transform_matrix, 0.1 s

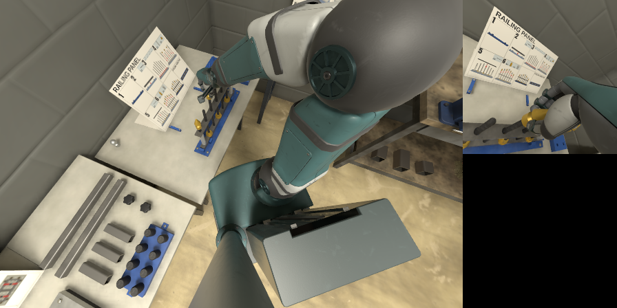R 471 113 279, 10 -4 -99, 95 31 8, 13, tips 16 30 124, 24 58 125, 7 58 125. Base. Camera -6 157 814, 35 -10 -93, -28 -96 0
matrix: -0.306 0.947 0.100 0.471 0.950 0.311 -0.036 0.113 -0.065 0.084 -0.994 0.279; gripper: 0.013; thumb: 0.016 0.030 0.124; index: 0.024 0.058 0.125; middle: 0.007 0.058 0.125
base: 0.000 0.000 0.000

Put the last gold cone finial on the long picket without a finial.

matrix: -0.307 0.947 0.100 0.471 0.950 0.311 -0.035 0.113 -0.064 0.084 -0.994 0.279; gripper: 0.017; thumb: 0.016 0.027 0.124; index: 0.024 0.061 0.125; middle: 0.007 0.061 0.125
